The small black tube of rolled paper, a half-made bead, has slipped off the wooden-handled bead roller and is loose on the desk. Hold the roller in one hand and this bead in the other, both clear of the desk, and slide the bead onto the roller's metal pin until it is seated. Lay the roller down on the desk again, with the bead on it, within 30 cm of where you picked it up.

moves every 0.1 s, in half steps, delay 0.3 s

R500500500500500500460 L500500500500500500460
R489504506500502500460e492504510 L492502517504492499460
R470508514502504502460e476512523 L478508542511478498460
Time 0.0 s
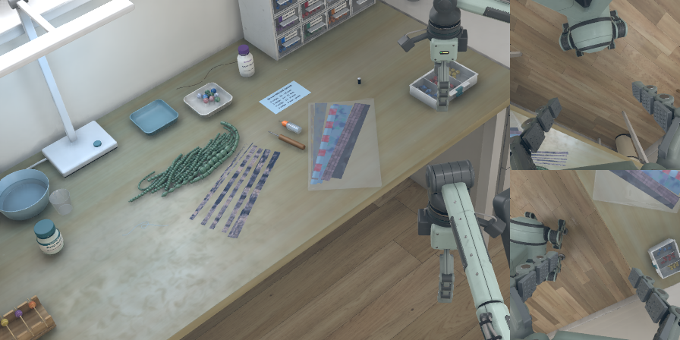C546 R567785577500600500511500599116e644753556 L551792461500600500489500401116e562747378

R452516524503506503500e463512527 L465514568515462497500
R439520527503508505500e452516532 L456516587519452496460
R430522530503510507460e448514530 L452516596524446493460
R425526535505510507460 L451518602527444490460
R422526536505510507460 L449520601528442486460
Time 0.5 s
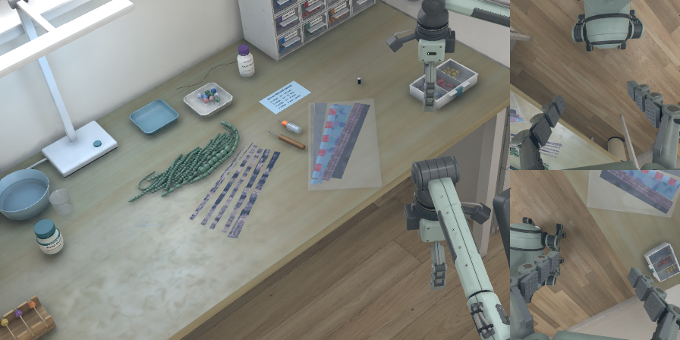C546 R559787580499600502514499599110e639755560 L546794472501600508510508401098e561747383

R421526534505512507460 L449522603528440484466e485510550
R422530536505512507466 L449522603529438480500e487510550
R422530536506510510500e444512512 L451522602530438476500
R423532534506512510500e445520517 L452524598528440473500
R425534535504512509500 L452526596529442470500
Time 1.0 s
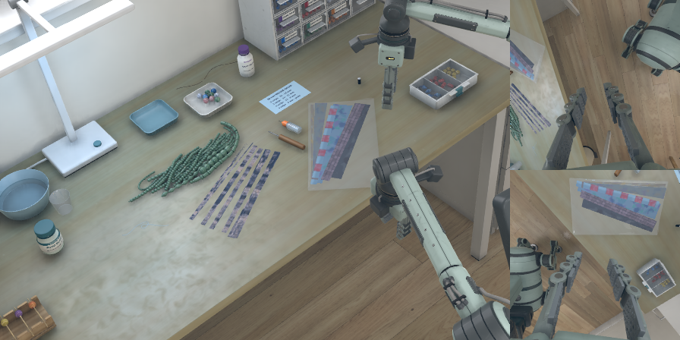C546 R538795590494600505525497597040e623756565 L532800500503595532562524425029e556748398

R425534535504512509500 L453526592530442466500
R423536532504512511500e443522506 L456526589529444463500
R425538533504512511500e444528510 L456526587527448461500
R427542535504514511500 L459526585528450457500
R427542533506514511500 L460528579528450455500
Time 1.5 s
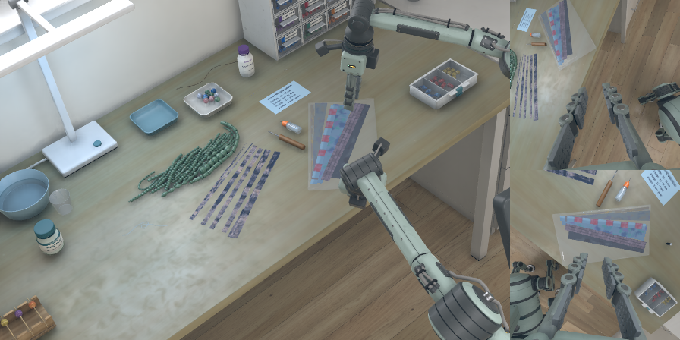C546 R518804600488599510536495593028e606760567 L520807526504582557596512476028e550755411

R428544531506514511500 L463528576529452453500
R430546532504514511500 L463528574527456451500
R430548530504514511500 L464530572528460447500
R437548527504514511500 L467530566527464444500
R443546524504512511500 L468530561527466444500
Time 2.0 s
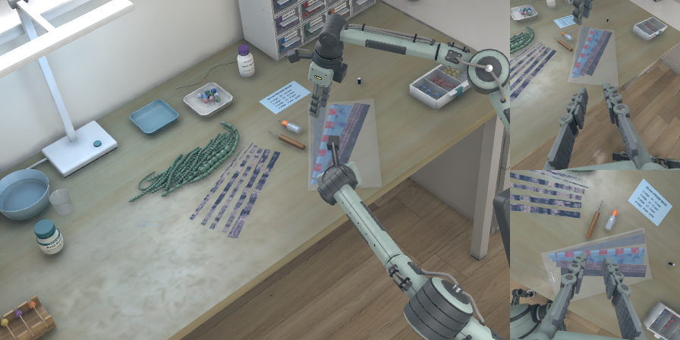C546 R498816609481597515548496587028e589767568 L509814549505564577593470519028e542767423

R450542522504510511500 L471528555524470448500
R457538517504510511500 L478524546521476453500
R466530515502508509500 L482520535518482463500
R473524510503506507500 L486516528515486470500
R482516506501504504500 L490510516508492481500
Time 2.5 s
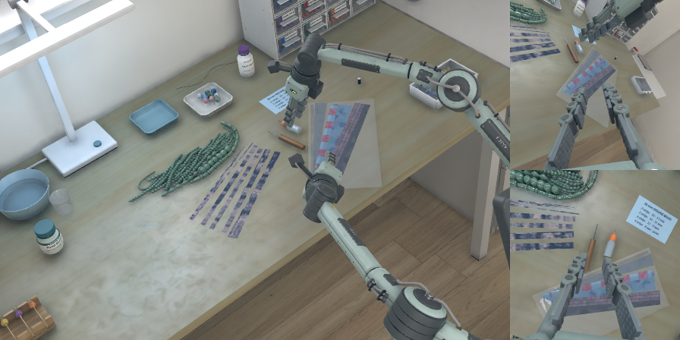C546 R483829616475595520559499581028e575777566 L501822565506542590558425532028e535787433

R493506503 L499504506504496493500
hold
hold
R500500500
R498510502
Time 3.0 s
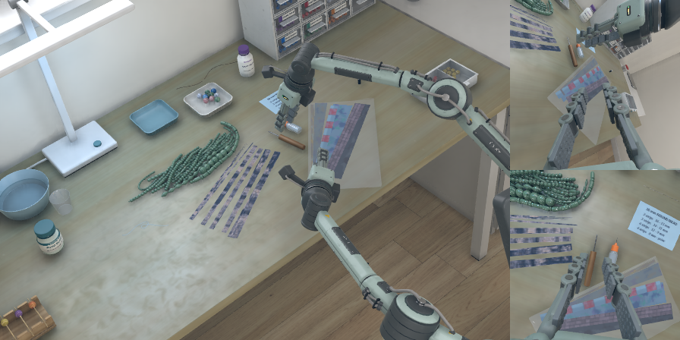C546 R478834618472593522562500578028e570781565 L498825571505533594539413529028e534797437

R496522501
R494534501
R493538503
R493536503
R495530503
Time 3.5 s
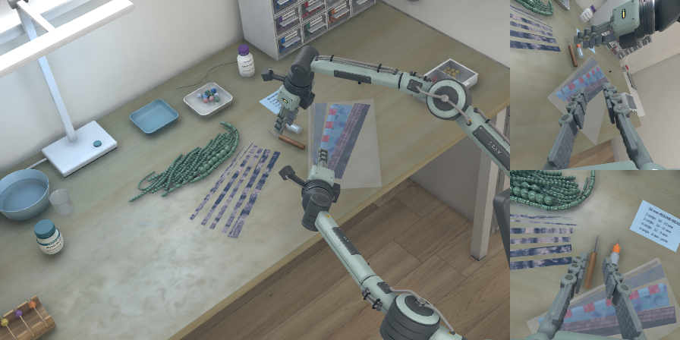C546 R477837618472593522562500578028e570782566 L498825570505533594539413529028e533797437

R497524503
R497518503
R500510500
hold
hold
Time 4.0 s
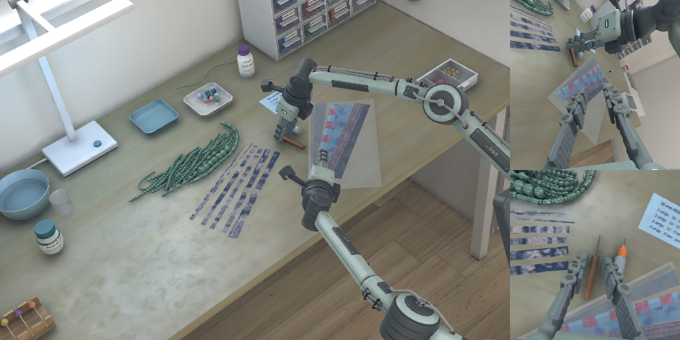C546 R475845619472593522562500578028e568786567 L498825570505533594539413529028e533797437

R500500500500500500472
hold
hold
hold
hold
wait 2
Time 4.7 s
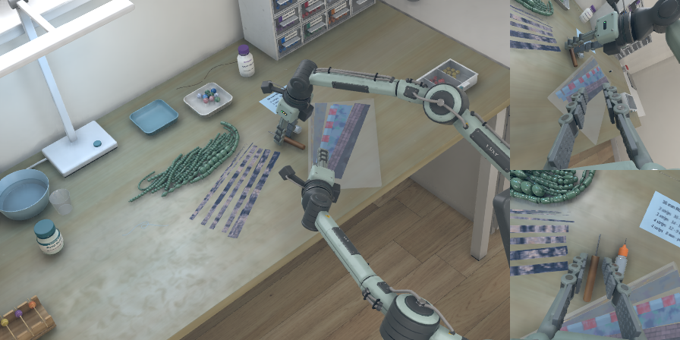C546 R476846619472593522562500578026e569786567 L498825570505533594539413529028e533797437

hold
hold
hold
R500474500
R500450498500502502500
R509440486492504508500 L500498500
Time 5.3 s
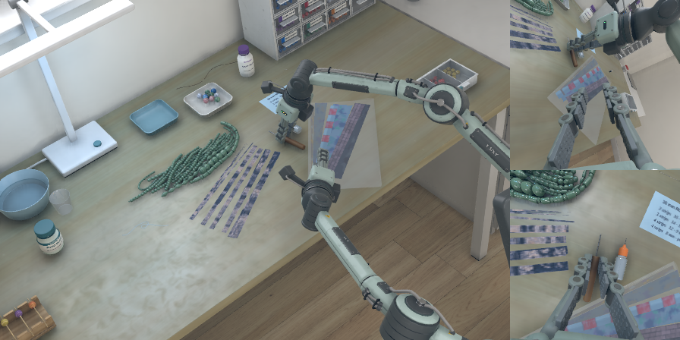C546 R476846619472593522562500578013e569786567 L498825570505533594539413529028e533797437

R518448473487506513500e552458516
R526464467481506520500e574458529
R527478461476508523500e586474537
R529486459474508523500
R530486457476508523500
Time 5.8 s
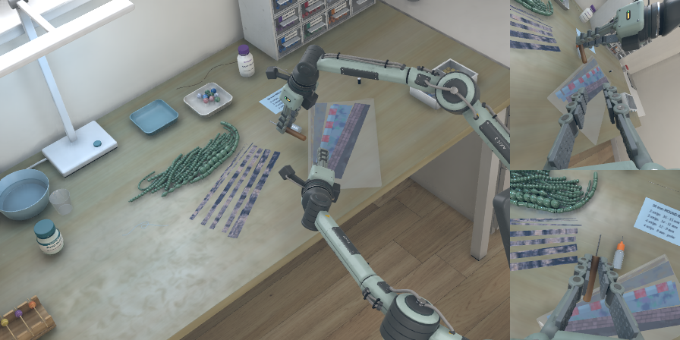C546 R478834615465592517564510576013e574780568 L498825571505533594539413529028e534797437

R530486457476506523500
R529488459476506523500
R527488459477508522500
R527486459477508522500
R527486459477506522500
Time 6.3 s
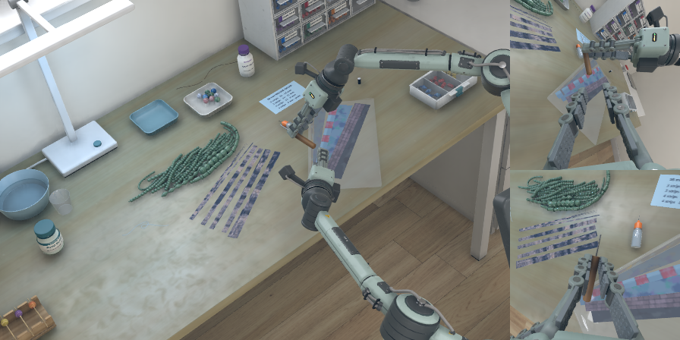C546 R486829604445583501563541566013e599777578 L498825571505533594539413529028e534797437

R526486459480506518500
R521488453487504512500
R517488452492502507500e530506503
R511490461e519492496
R506492471
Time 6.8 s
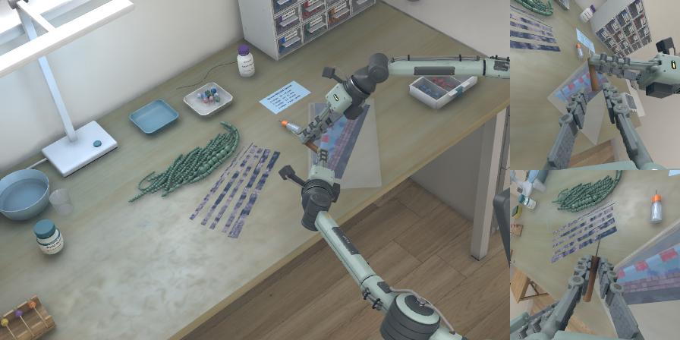C546 R493826592429570491557565551013e620787585 L498825571505533594539413529028e534797437

R503498484
hold
hold
hold
L500500500500500500472
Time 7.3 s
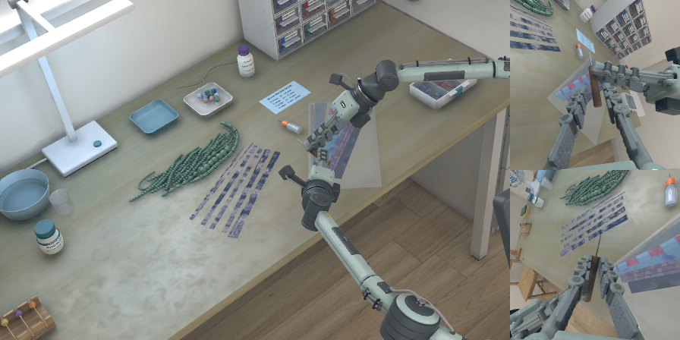C546 R495824584428568490556567549013e624786585 L498825571505533594539413529028e534797437

hold
hold
hold
hold
hold
hold
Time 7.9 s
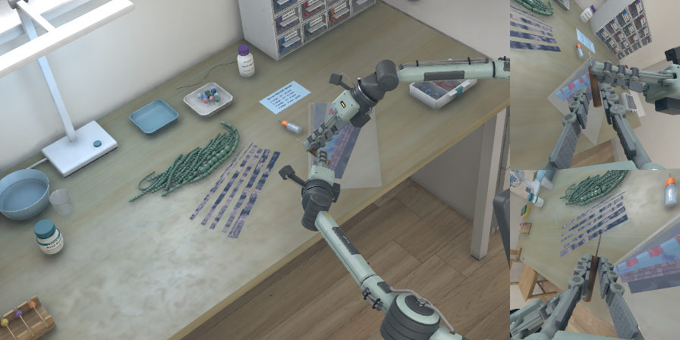C546 R495824584428568490556567549013e624787585 L498825571505533594539413529021e534797437

R500498500500500502500
hold
hold
R500500500500500500515
hold
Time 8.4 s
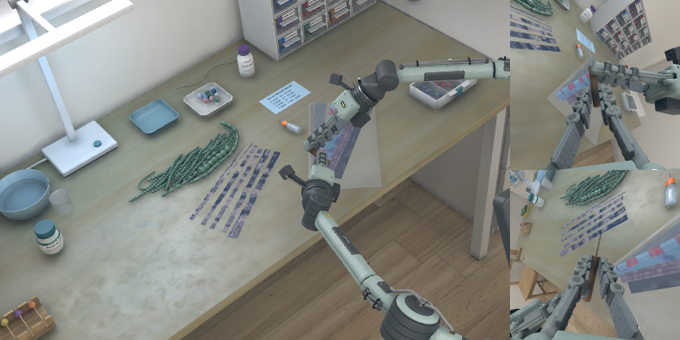C546 R495824584427568490556567549013e624787585 L498825571505533594539413529013e534797437

hold
hold
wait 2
R504498501
R520484504
R536470514502500498500
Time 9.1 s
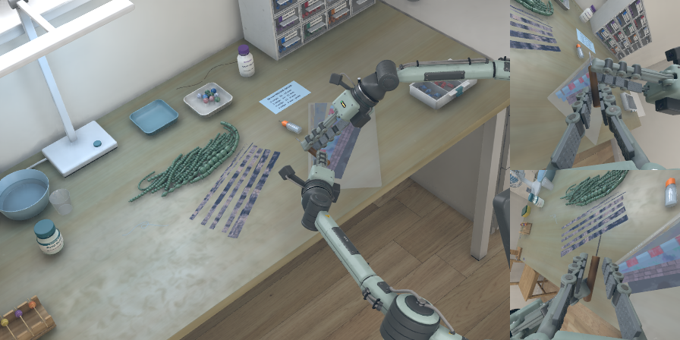C546 R495824584427568490556567549028e625787585 L498825571505533594539413529013e534797437

R542474542510502494500
R542490571517502489500
R538504588521504486500e510486494
R536510596524504485500e502480492
R535510600524504485500e497482493
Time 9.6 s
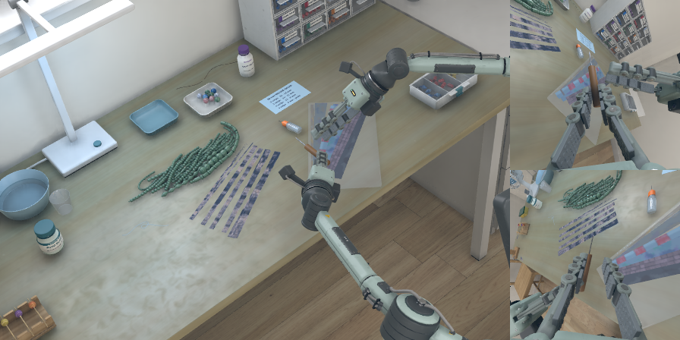C546 R503819591429570493558563552028e630788585 L498825571505533594539413529013e534797437

R535512600524506485500
R533512600526506485500
R533510600526506485500
R535512600524506485500
R534512598526506485500e487486495
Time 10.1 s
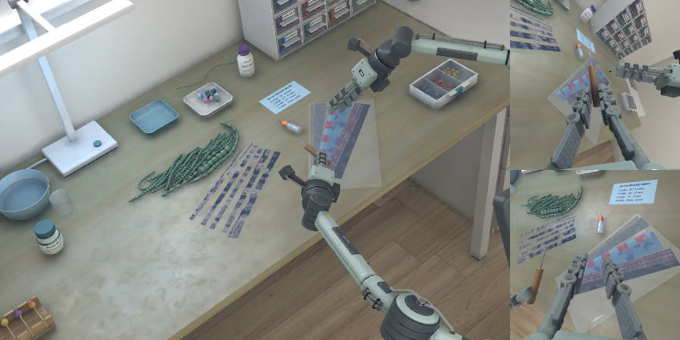C546 R513821617439578512567543561028e631785584 L498825571505533594539413529013e534797437

R534512598526506485500e482486496
R534512598524504485500e482494498
R532518595523504487500e481502502
R530524588521504488500e483508504
R526530575516504491500e484512507
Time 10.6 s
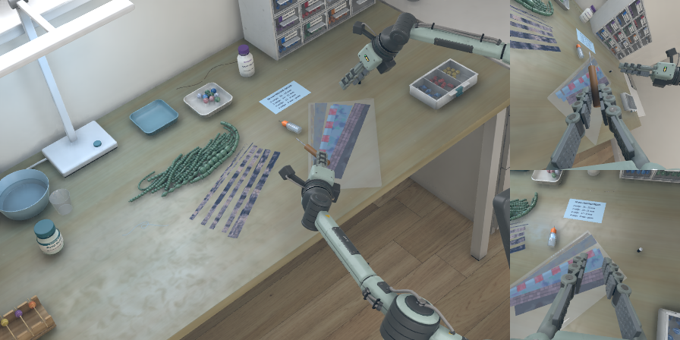C546 R523824644451581532574519565028e627783584 L498825571505533594539413529013e534797437

R521532562511504494500
R516530547509502496500
R511522535507502497500
R506512520504502499500
hold
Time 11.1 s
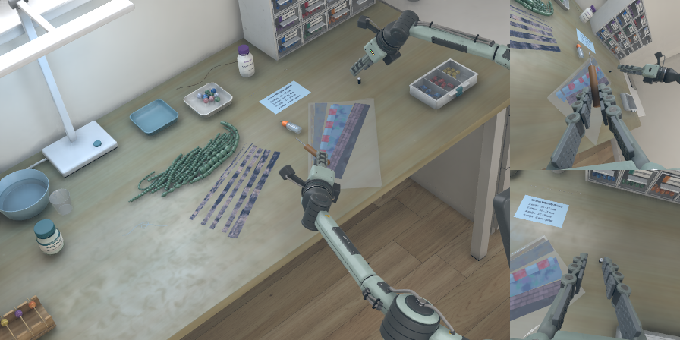C546 R530832665460580545577503564028e623786585 L498825571505533594539413529013e534797437

hold
hold
R498510502
R497520505
R496530507
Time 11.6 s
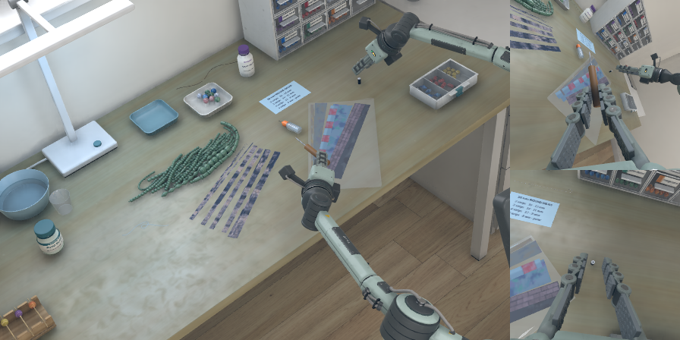C546 R531834668460579547577500564028e622788586 L498825571505533594539413529013e534797437

R494532507
R494528507
R497526505
R497520503
R497516503
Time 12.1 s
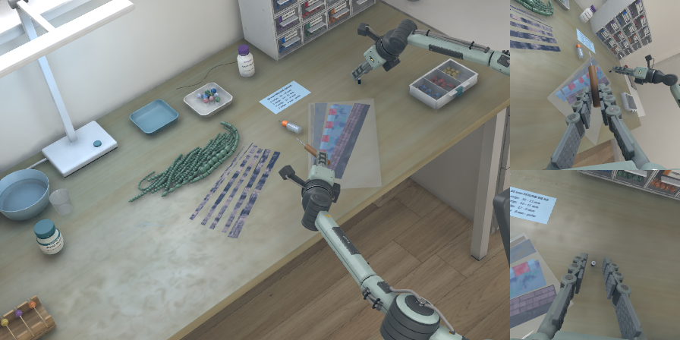C546 R530841669461579547577500564028e620791587 L498825571505533594539413529013e534797437

hold
hold
R500500500500500500472
hold
hold
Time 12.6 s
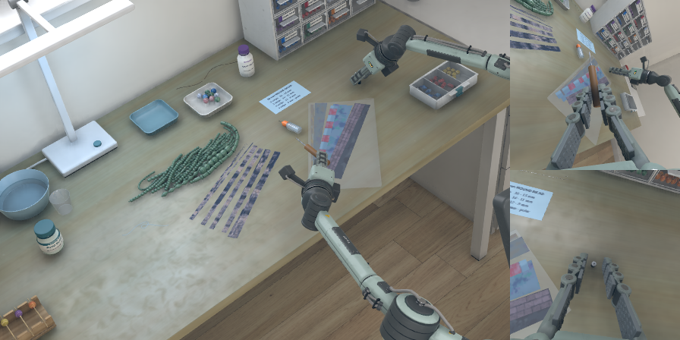C546 R529845670461579547577500564028e619793588 L498825571505533594539413529013e534797437

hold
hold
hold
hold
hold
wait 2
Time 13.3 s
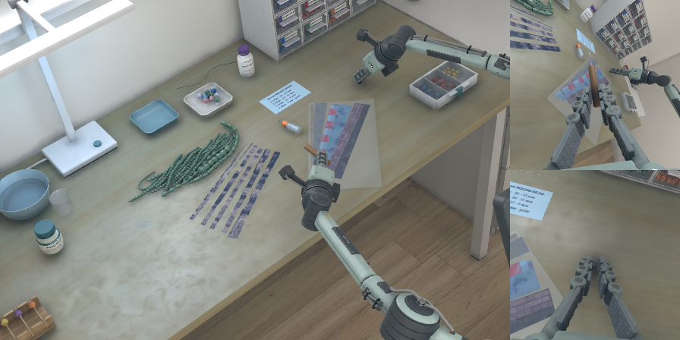C546 R529845671461579547577500564008e619793588 L498825571505533594539413529013e534797437

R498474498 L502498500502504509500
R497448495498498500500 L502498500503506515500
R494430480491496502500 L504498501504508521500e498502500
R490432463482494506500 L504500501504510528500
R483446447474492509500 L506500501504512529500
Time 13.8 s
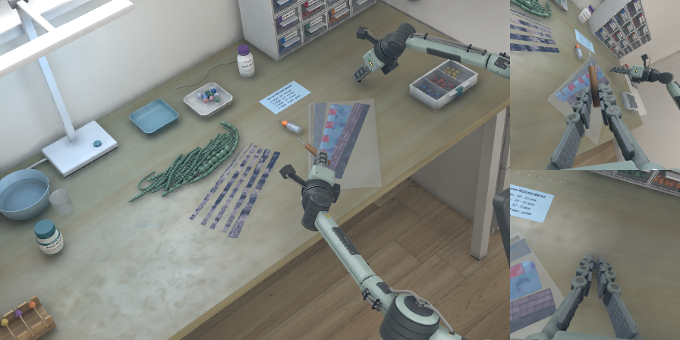C546 R529841670460579547577500564008e619792587 L498825571505533594543414527013e533797437

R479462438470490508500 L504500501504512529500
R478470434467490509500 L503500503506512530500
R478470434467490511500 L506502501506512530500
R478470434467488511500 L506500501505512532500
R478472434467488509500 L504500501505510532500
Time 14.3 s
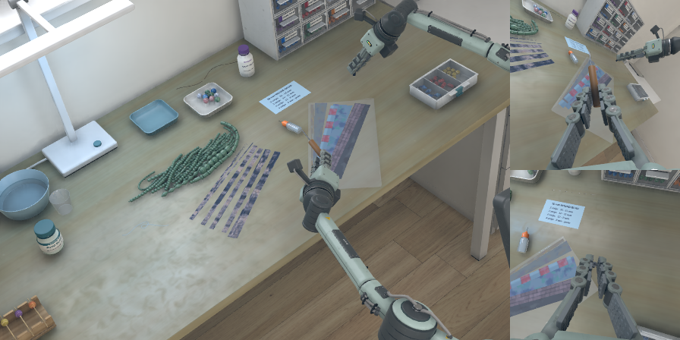C546 R525826658453584527572519567009e618788586 L500825571506530595566428519013e532799436

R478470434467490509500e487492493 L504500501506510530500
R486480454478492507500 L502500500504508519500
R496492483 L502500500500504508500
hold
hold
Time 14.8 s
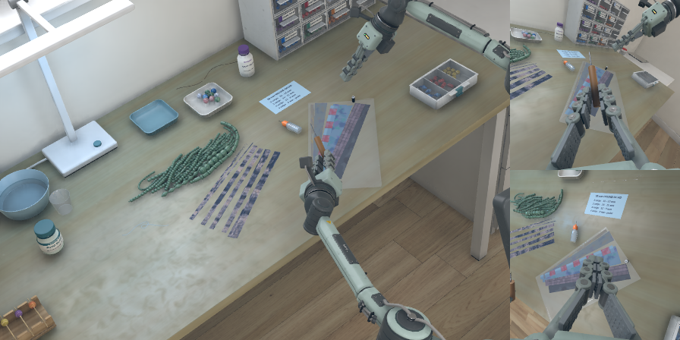C546 R519818640443582497562545564000e615787585 L501825571508527596586449507013e531803435

R505506507508498500528
R511514515516498500500
R514520520523496499500
R517524524527496498500
R517528526531496497500
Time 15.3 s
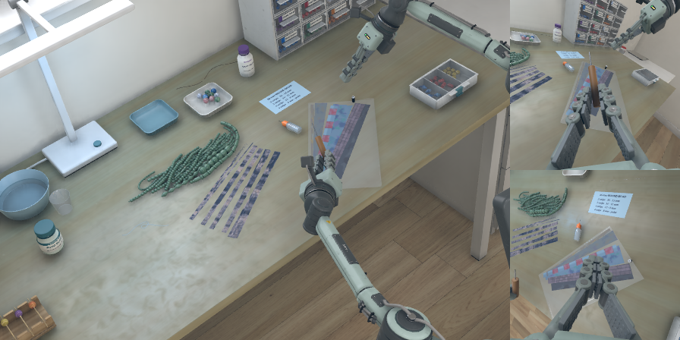C546 R520819640443582498561544566000e615787585 L501825571508528596587451507013e531804435

R515532524532494495500
R514534521530494494500
R512532519530496494500e528520504
R509530514526496493500
R508526510522496495500
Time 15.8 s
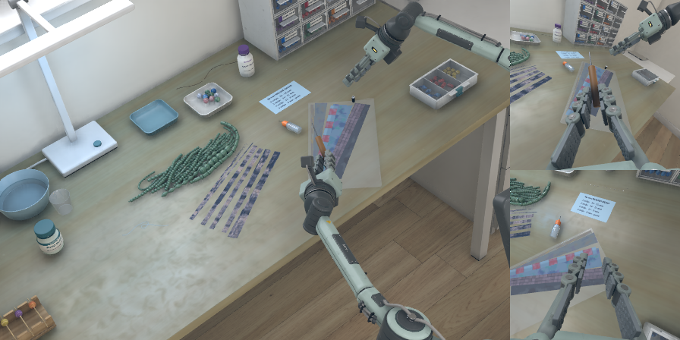C546 R524826646445582518558522578028e625794588 L501825571508528596587451507013e531804435

R507522508515498495500
R505518505511498496500
R503508503507500497500
R502502500
hold
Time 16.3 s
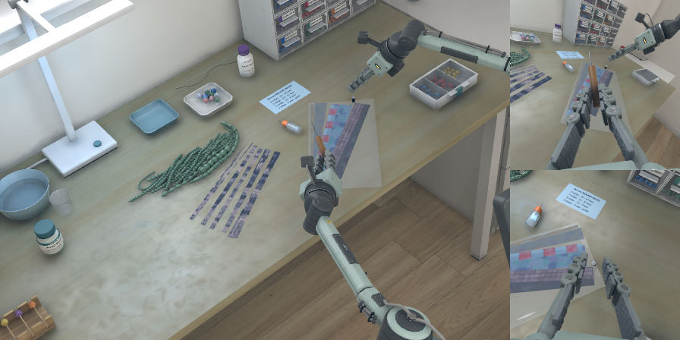C546 R526833649448579533556502583028e631797588 L501825571508528596587451507013e531804435

hold
R498510502506500499500
R496520501512500501500
R494528501512500501500
R494530501510500500500
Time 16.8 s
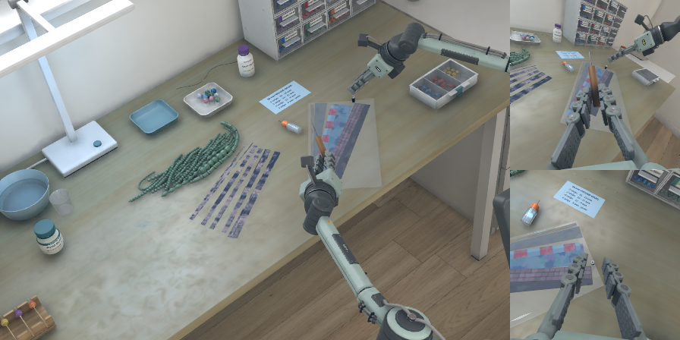C546 R526834650449578535556500583028e632797588 L501825571508528596587451507013e531804435

R493530503
R493526503502500500500
R495522505
R497516503
R500508502
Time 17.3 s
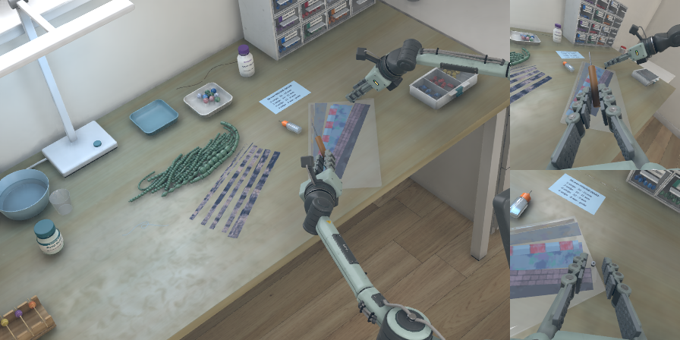C546 R525842650449575542556493582028e633797588 L501825571508528596587451507013e531804435

hold
hold
R500500500500500500472
hold
hold
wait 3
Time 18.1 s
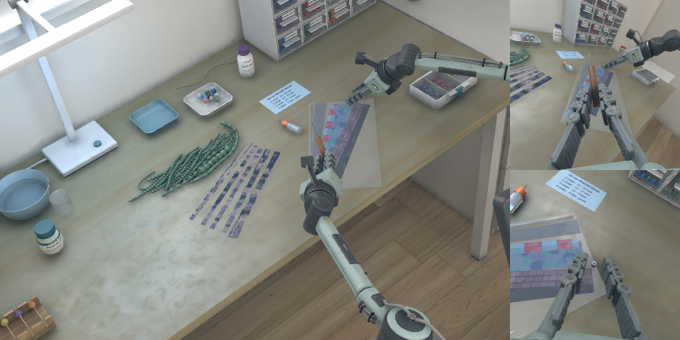C546 R524845651449575542557492582028e632798588 L501825571508528596587451507013e531804435

hold
hold
hold
hold
R498474500 L502498500501502504500
